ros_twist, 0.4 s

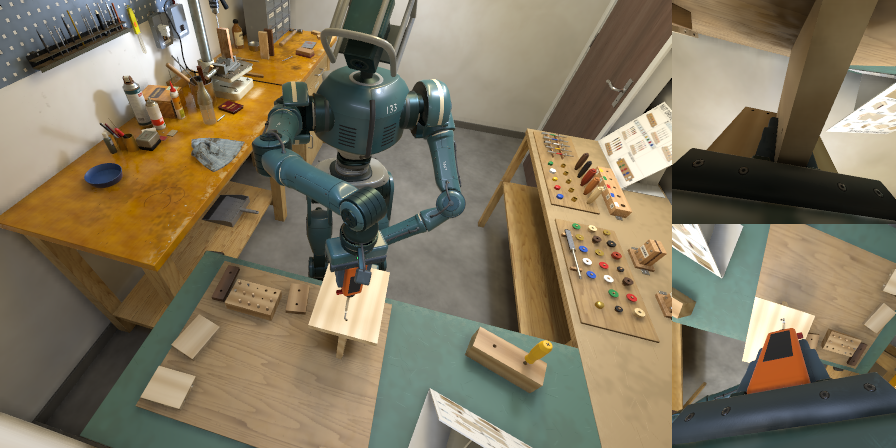R 603 -134 383, 0 -1 -100, 13 -99 1, 42. L 497 -86 113, 92 -39 2, 39 92 0, 18. Base. Camera 976 -255 978, -66 14 -74, 15 99 5

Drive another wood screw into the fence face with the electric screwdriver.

right_twist: {linear: {x: -0.008, y: 0.007, z: -0.016}, angular: {x: 0.00, y: 0.00, z: -0.01}}
right_gripper: {position: 0.032}
left_twist: {linear: {x: 0.000, y: 0.000, z: 0.000}, angular: {x: 0.00, y: 0.00, z: 0.00}}
left_gripper: {position: 0.001}
cmd_vel: {linear: {x: 0.000, y: 0.000}, angular: {z: 0.000}}
